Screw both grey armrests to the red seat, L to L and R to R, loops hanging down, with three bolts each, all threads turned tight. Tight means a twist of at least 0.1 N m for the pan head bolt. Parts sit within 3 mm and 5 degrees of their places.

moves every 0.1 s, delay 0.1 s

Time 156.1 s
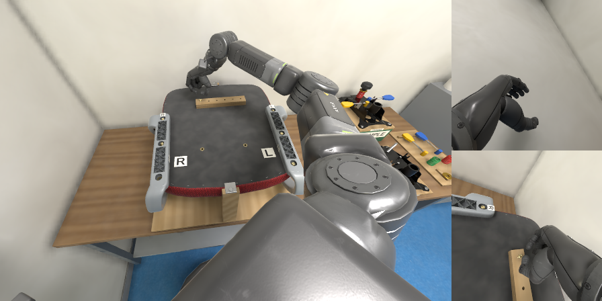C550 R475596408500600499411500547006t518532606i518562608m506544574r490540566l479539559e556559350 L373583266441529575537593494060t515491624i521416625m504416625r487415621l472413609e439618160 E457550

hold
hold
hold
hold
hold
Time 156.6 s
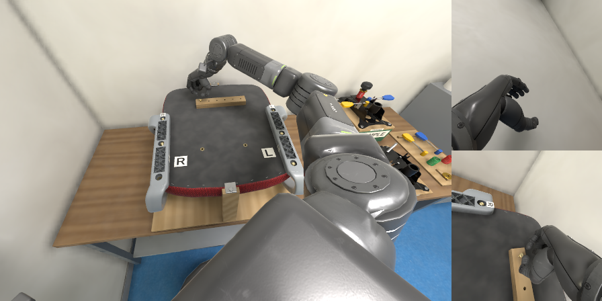C550 R475598408501600500412500547006t518532606i518562608m506544574r490540566l479539559e556560350 L373583266441529575537593494060t515491624i521416625m504416625r487415621l472413609e439618160 E457550

hold
R499498498
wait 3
R499503499
R499507499500500501500
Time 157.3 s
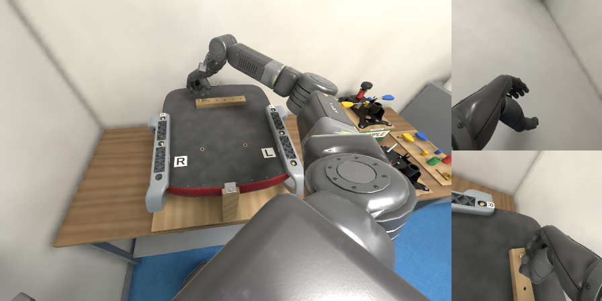C550 R475598408501600500412500547006t518532606i518562608m506544574r490540566l479539559e556560350 L373583266441529575537593494060t515491624i521416625m504416625r487415621l472413609e439618160 E457550

R500508499
R500507499
R499506499
R499505499
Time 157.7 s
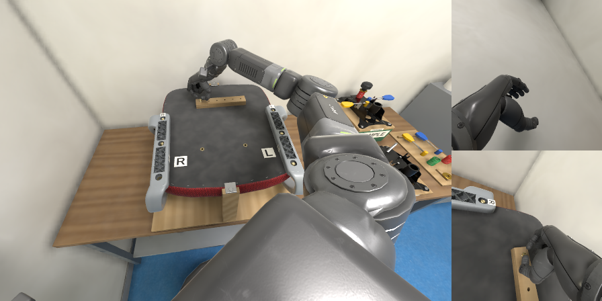C550 R475602408500600500412500547006t518532606i518562608m506544574r490540566l479539559e557561350 L373583266441529575537593494060t515491624i521416625m504416625r487415621l472413609e439618160 E457550

R500503499
hold
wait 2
Rt500505500i501494500
hold
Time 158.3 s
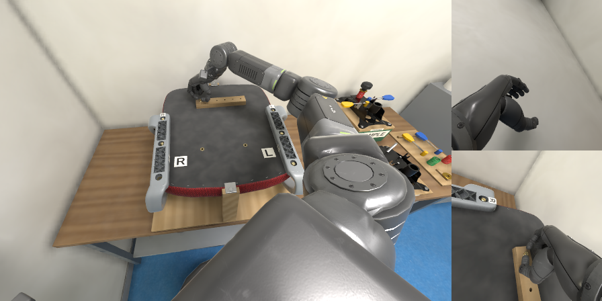C550 R475603408500600500412500547006t518532606i518562608m506544574r490540566l479539559e557562349 L373583266441529575537593494060t515491624i521416625m504416625r487415621l472413609e439618160 E457550

hold
Ri500494499
Rt500499499i500498498r500500499
Rt500501498i500496497m500500497r500500497l500500498
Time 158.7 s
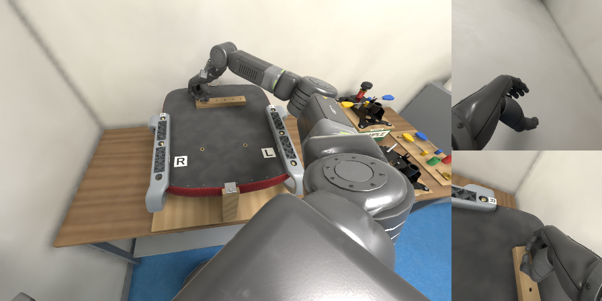C550 R475603408500600500412500547000t518536607i519557609m506544574r490540566l479539559e557562350 L373583266441529575537593494060t515491624i521416625m504416625r487415621l472413609e439618160 E457550

hold
Rt501504498i501496499m500500497r500500497l501500497
Rt500503499i500497500m500500497r500500497
Ri500498500m500500497r500500497l500500498
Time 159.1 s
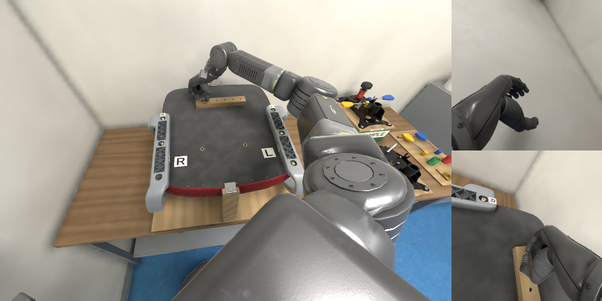C550 R475603408500600500412500547000t518534606i519556608m506544571r490540563l479539557e557562349 L373583266441529575537593494060t515491624i521416625m504416625r487415621l472413609e439618160 E457550

Ri500498499m500500497r500501498l500501498
R499497499
R499494499e501493501
R499487499e500491502
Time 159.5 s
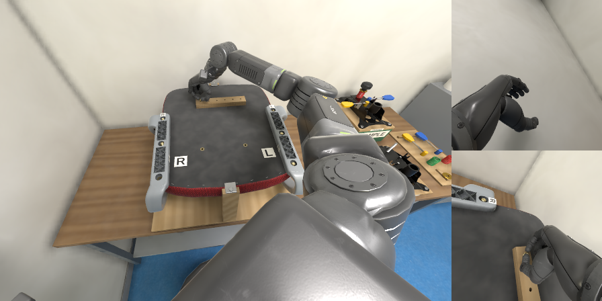C550 R475603407500600500412500547000t517535606i519556608m506544568r490541561l479540555e557562350 L373583266441529575537593494060t515491624i521416625m504416625r487415621l472413609e439618160 E457550

R500480500e500493501
R498479492
R495482480
R492488467500498500500
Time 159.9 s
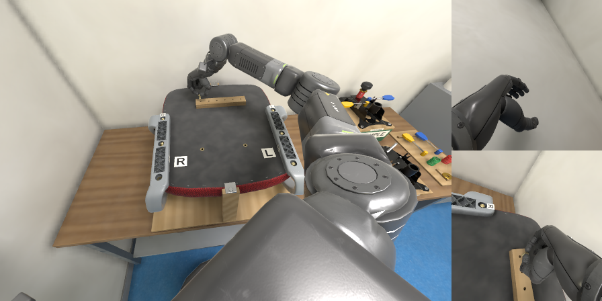C550 R474596406499600500412499547000t517535606i519556608m506544568r490541561l479540555e557559350 L373583266441529575537593494060t515491624i521416625m504416625r487415621l472413609e439618160 E457550

R489493458500494500500
R488497452500490500500
R488498449500487500500
R488499449499486499500i501497498r499501499
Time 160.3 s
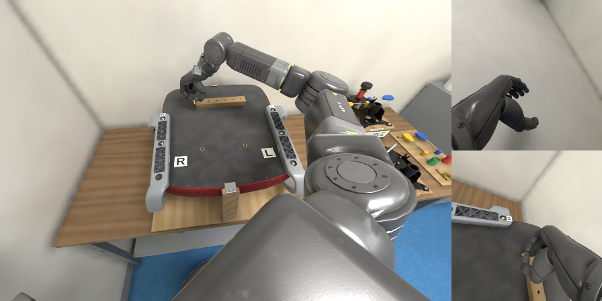C550 R470593390499600501408499540000t517535606i519556608m506544568r490541561l479540555e562559349 L373583266441529575537593494060t515491624i521416625m504416625r487415621l472413609e439618160 E457550

R487499449499486499500t501504498i501496498m500500499l500500499
R486499449499485500500t501505498m500500498r500501498e501499500
R486499448500485500500t500503499
R487499449500485500500i500497499m500500499
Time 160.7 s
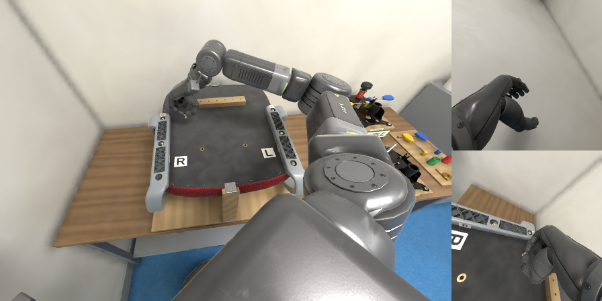C550 R465593369500600500402500520000t518535606i519556608m506544567r490542560l479540554e563559348 L373583266441529575537593494060t515491624i521416625m504416625r487415621l472413609e439618160 E457550

R487500448499485500500m500500501r500500501
R488500450499486500500l500500501
R487500449499486500500m500500502
R487499450500485500500
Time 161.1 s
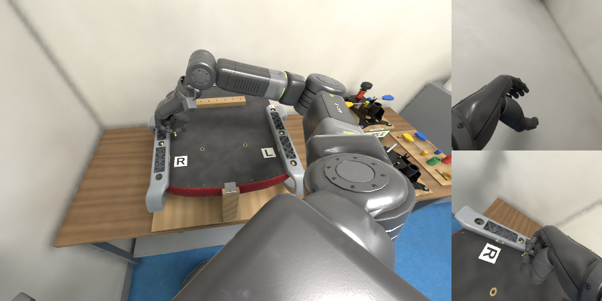C550 R460593347500600500400500498000t517535606i518556609m506544567r490542560l479540554e560560349 L373583266441529575537593494060t515491624i521416625m504416625r487415621l472413609e439618160 E457550

R487499449500485500500
R488501452500486500500
R489505456499488500500e476505502
R491508467499492500500e482504501
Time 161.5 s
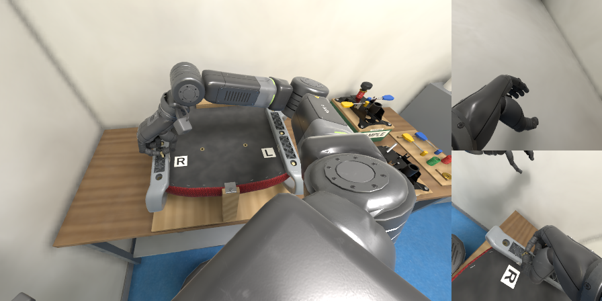C550 R455593326500600501403500477000t517535606i518556609m506544568r490542560l478540555e551563351 L373583266441529575537593494060t515491624i521416625m504416625r487415621l472413609e439618160 E457550

R495510480
R498508492500499500500
hold
R500500500
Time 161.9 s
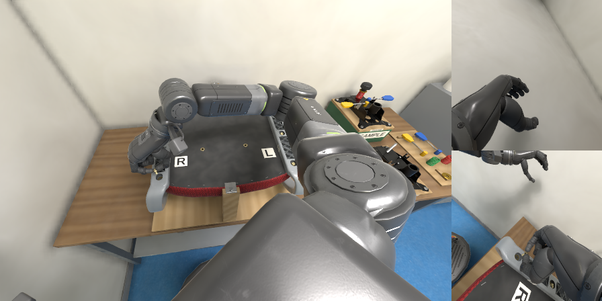C550 R452597316500600500405500470000t517535606i518556609m506544568r490542560l478540555e546565351 L373584266441529575537593494060t515491624i521416625m504416625r487415621l472413609e440618160 E457550

hold
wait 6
R500500501
hold
R500500501
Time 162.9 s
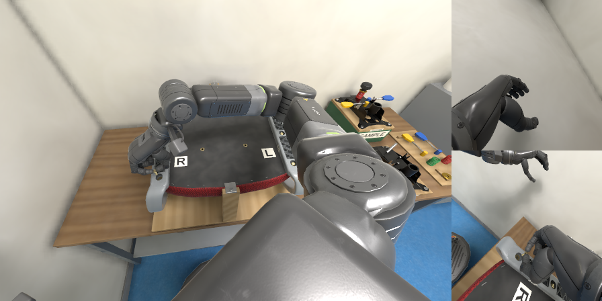C550 R452598316500600500405500470000t517535606i518556609m506544568r490542560l478540555e546565351 L373584266441529575537593494060t515491624i521416625m504416625r487415621l472413609e440618160 E457550

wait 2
R501504499500500497500
R501509499500500495500
R501510499
R500509500
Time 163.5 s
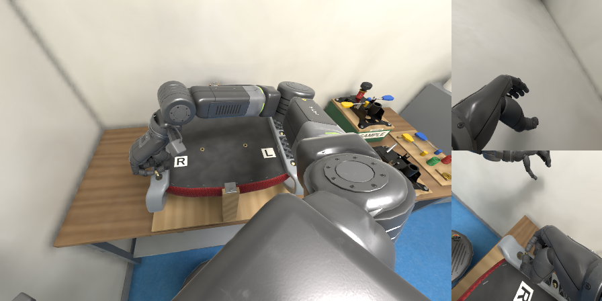C550 R453599316504600500405503470000t517535606i518556609m506544568r490542560l478540555e545566351 L373584266441529575537593494060t515491624i521416625m504416625r487415621l472413609e439618160 E457550

R500505500
hold
hold
hold
R500500500
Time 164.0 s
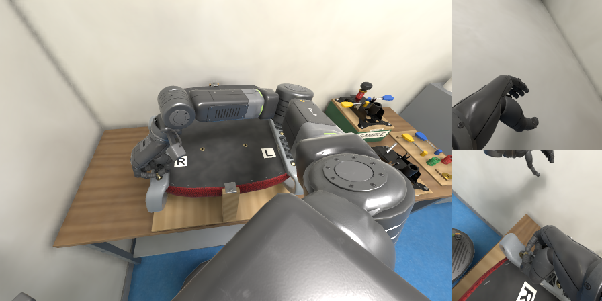C550 R453602316504600500405504470000t517535606i518556609m506544568r490542560l478540555e545567351 L373584266441529575537593494060t515491624i521416625m504416625r487415621l472413609e440618160 E457550

R500501500
R500503500
R500505500
R500505500
R500504500
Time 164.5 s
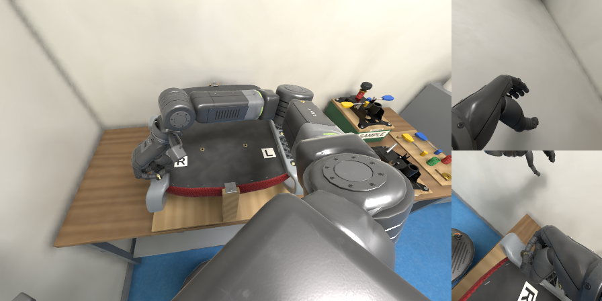C550 R453603316504600500405504470000t517535606i518556609m506544568r490542560l478540555e545567350 L373584266441529575537593494060t515491624i521416625m504416625r487415621l472413609e440618160 E457550

hold
hold
R500500501
hold
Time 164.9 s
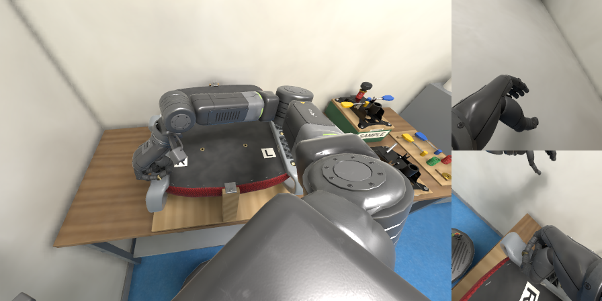C550 R453605316504600500405504470000t517535606i518556609m506544568r490542560l478540555e545568350 L373584266441529575537593494060t515491624i521416625m504416625r487415621l472413609e440618160 E457550

hold
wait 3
Rt500501500i500498499
Rt500499500i500499500
Ri500501500
